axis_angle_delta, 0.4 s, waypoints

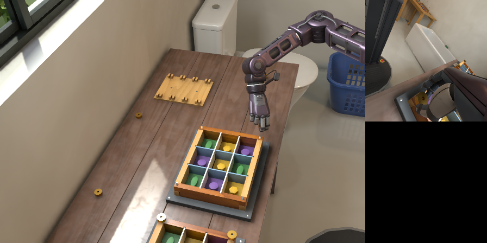R 446 -90 101, 0 1 -100, -41 91 1, 18, tips 13 22 104, 20 53 105, 5 52 105, -8 36 47, -18 35 43. Base. Camera 308 958 1076, 28 -69 -67, -95 -31 -7

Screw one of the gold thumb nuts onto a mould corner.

position: -0.2 2.2 -0.3; rotation: 0.01 0.01 1.00 18.2; gripper: 0.3; thumb: 0.1 1.3 -0.3; index: -0.1 -0.7 -0.2; middle: 0.0 -0.7 -0.2; ring: 0.0 0.0 0.0; little: 0.1 -0.1 0.1
